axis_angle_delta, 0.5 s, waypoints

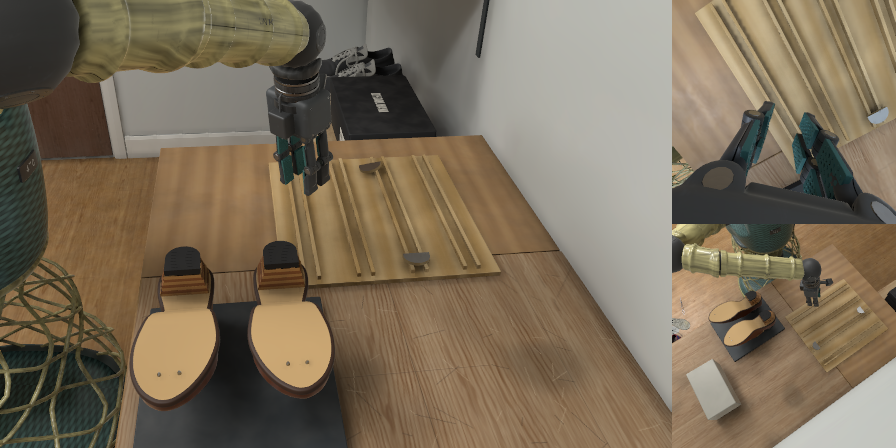R 636 -1 123, 6 11 -99, 80 -60 -2, 36. Base. Camera 694 -889 655, -1 82 -58, 100 3 3

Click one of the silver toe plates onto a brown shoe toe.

position: 7.8 15.5 -4.5; rotation: 0.14 -0.15 -0.98 32.3
base: 0.0 0.0 0.0
